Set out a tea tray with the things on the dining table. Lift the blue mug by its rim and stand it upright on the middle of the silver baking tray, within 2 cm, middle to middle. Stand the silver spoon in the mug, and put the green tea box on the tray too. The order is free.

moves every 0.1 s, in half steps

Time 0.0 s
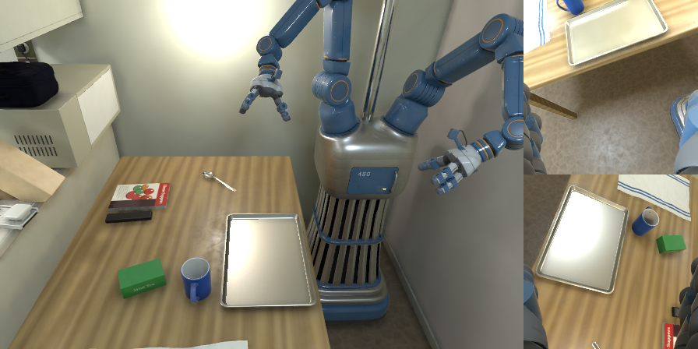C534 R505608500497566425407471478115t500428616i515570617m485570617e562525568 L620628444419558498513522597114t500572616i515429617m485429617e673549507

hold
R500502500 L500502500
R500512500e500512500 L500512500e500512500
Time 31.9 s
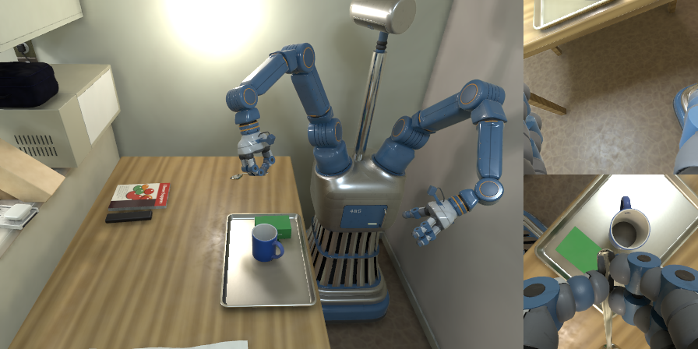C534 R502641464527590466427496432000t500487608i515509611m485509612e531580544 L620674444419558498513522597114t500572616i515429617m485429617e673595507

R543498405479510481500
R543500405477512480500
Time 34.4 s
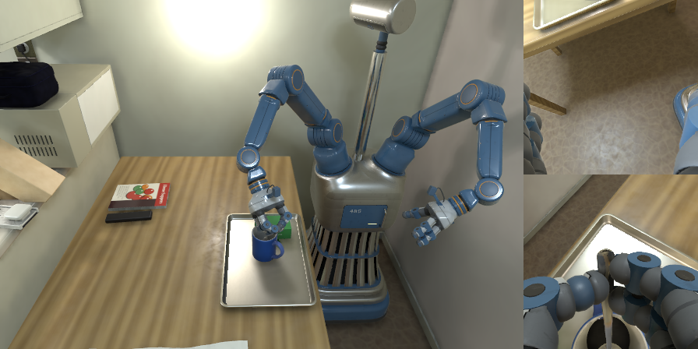C534 R515669431542565436416500445000t500487608i515509611m485509612e521592525 L620674444419558498513522597114t500572616i515429617m485429617e673595507

R498510503
hold
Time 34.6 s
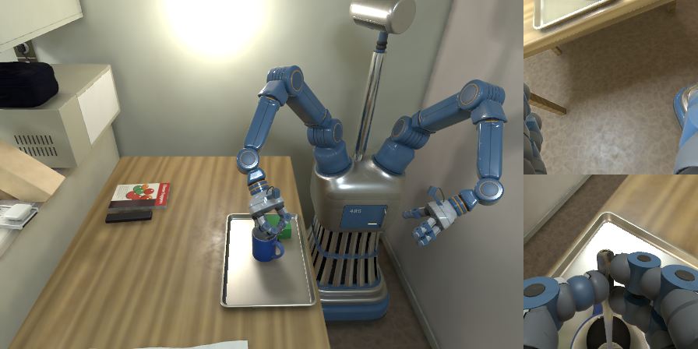C534 R515670432542565436416500445000t500487608i515509611m485509612e521592525 L620674444419558498513522597114t500572616i515429617m485429617e673595507

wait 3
R500500500
Rt500500499i500502500m500501499
Rt500494500i500509501m500508499
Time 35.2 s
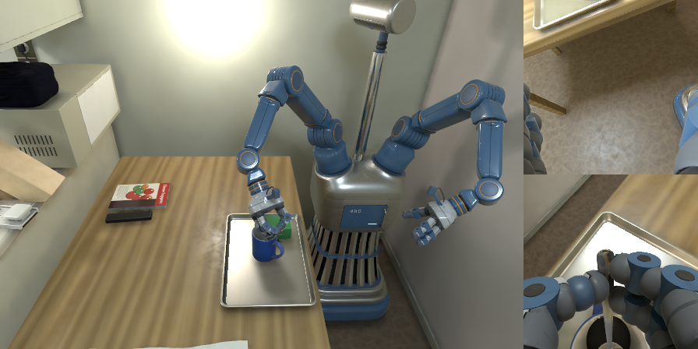C534 R515670432542565436416500445000t500487608i515509611m485509612e521592524 L620674444419558498513522597114t500572616i515429617m485429617e673596506

Rt500491500i500508497m500510499
Rt500490500i500512499m500513500
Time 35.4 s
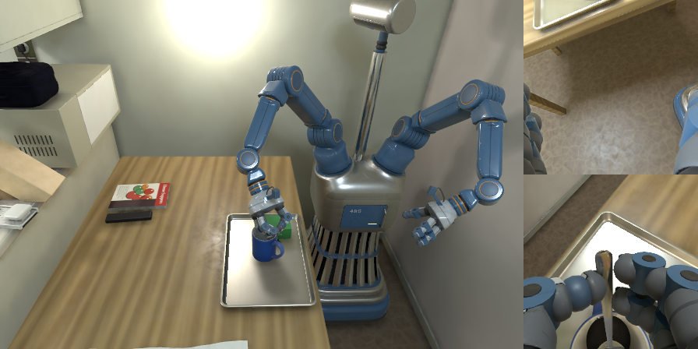C534 R515670432542565436416500445007t500484608i515513611m485513610e521592524 L620674444419558498513522597114t500572616i515429617m485429617e673595506

R499498502t500494500i500508499m500508499
R496492507
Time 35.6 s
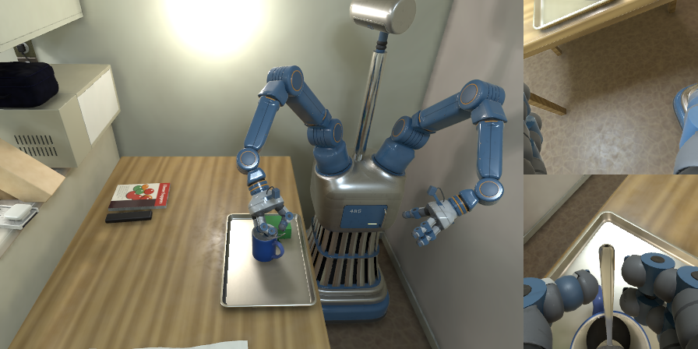C534 R515670432541565436416500445018t500479608i515518609m485519610e521592524 L620674444419558498513522597114t500572616i515429617m485429617e673595506

R491482516
R485468526
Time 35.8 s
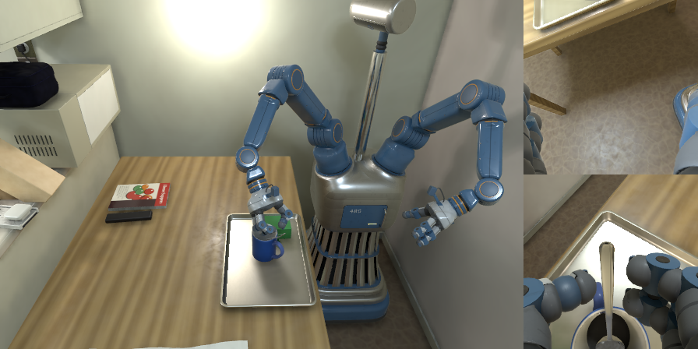C534 R514669433541565436416500445020t500478608i515520610m485521610e521591526 L620674444419558498513522597114t500572616i515429617m485429617e673596506

R479456532
R473444542
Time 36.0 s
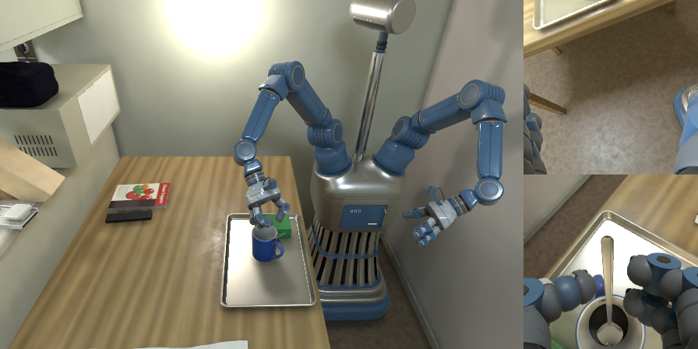C534 R512664437541565436416500445021t500478608i515521610m485521609e522589529 L620674444419558498513522597114t500572616i515429617m485429617e673596506

R467436550
R466434552
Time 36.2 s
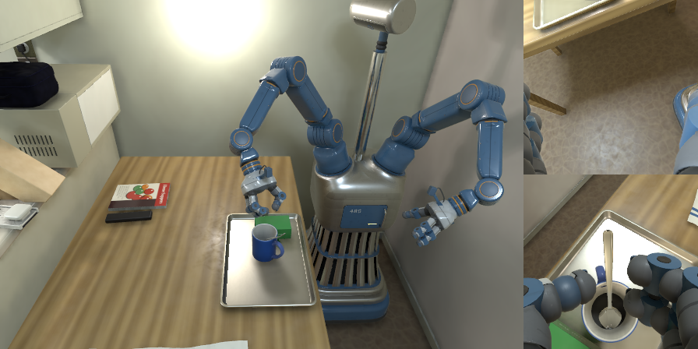C534 R508657442541565436416500446021t500478608i515521610m485521610e524586534 L620674444419558498513522597114t500572616i515429617m485429617e673596506

R470440548
R478456534
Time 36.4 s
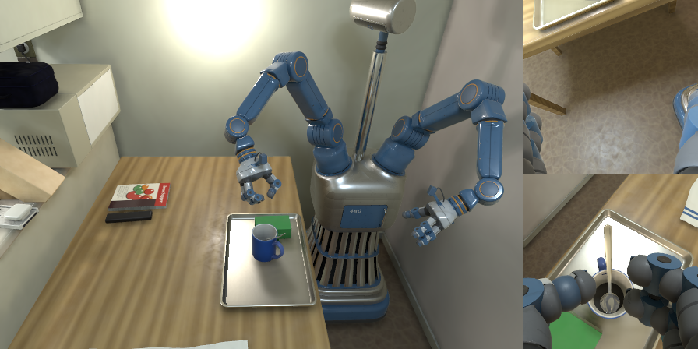C534 R505650447541565436416500445021t500478608i515521610m485521610e525584539 L620674444419558498513522597114t500572616i515429617m485429617e673596506

R485472522
hold
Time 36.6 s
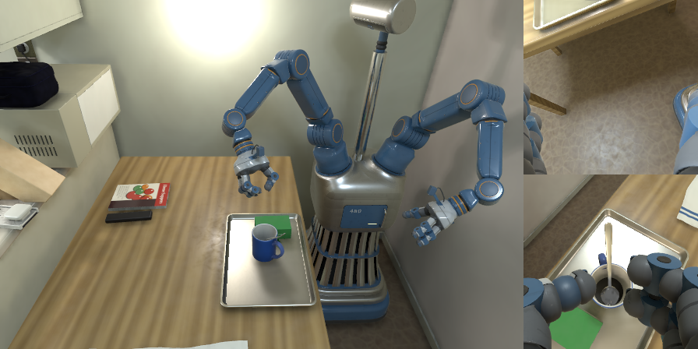C534 R503647450541565436416500445021t500478608i515521610m485521610e526583540 L620674444419558498513522597114t500572616i515429617m485429617e673596506

R499496502
hold
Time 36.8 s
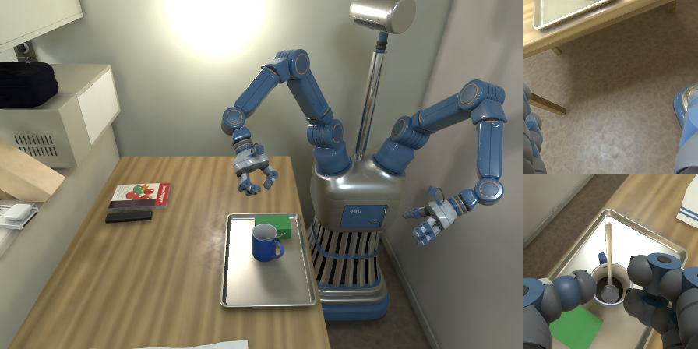C534 R503647450541565436416500445021t500478608i515521610m485521610e526583541 L620674444419558498513522597114t500572616i515429617m485429617e673596506

hold
hold
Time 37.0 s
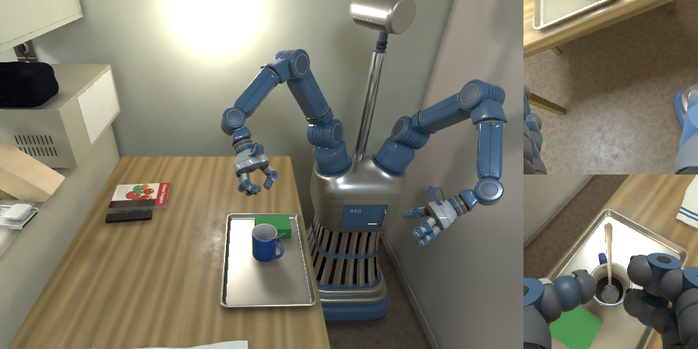C534 R503647450541565436416500445021t500478608i515521610m485521610e526583541 L620674444419558498513522597114t500572616i515429617m485429617e673595506

hold
hold
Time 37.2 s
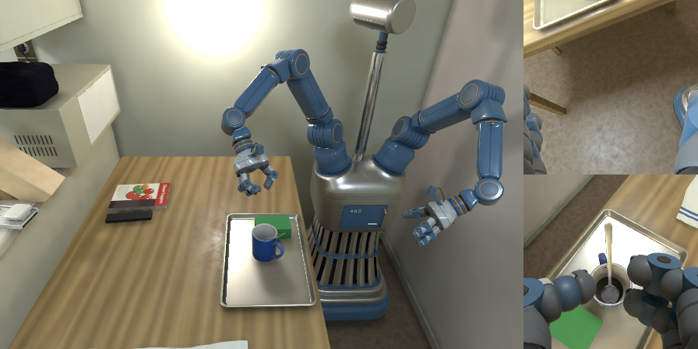C534 R503647450541565436416500445021t500478608i515521610m485521610e526583541 L620674444419558498513522597114t500572616i515429617m485429617e673595507

hold
hold
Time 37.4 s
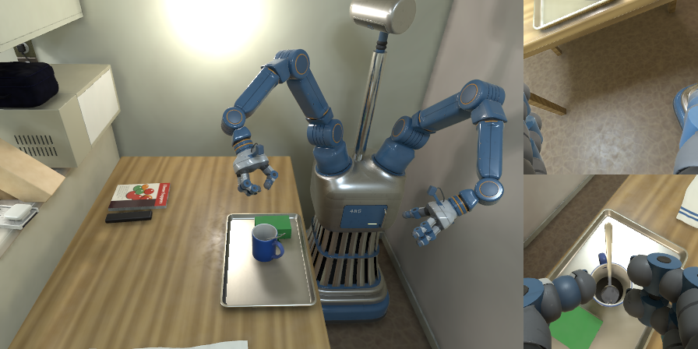C534 R503647450541565436416500445021t500478608i515521610m485521610e526583541 L620674444419558498513522597114t500572616i515429617m485429617e673595507

done
